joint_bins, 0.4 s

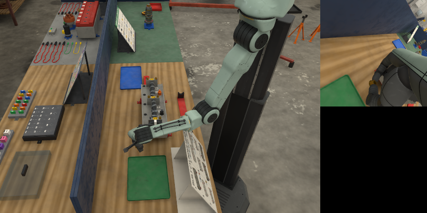R joints 28 19 79 -38 -103 80, 454 -339 135, -15 8 -99, -48 -88 0, 0, tips 22 42 129, 24 70 131, 8 53 77, -13 50 68. Torso joints 838. Base. Camera 1145 248 1247, -62 -41 -67, -56 83 2

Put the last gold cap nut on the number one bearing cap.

157 104 192 138 161 21 0 128 128 128 128 128 128 128 128 128 128 128 128 128 128 128 128
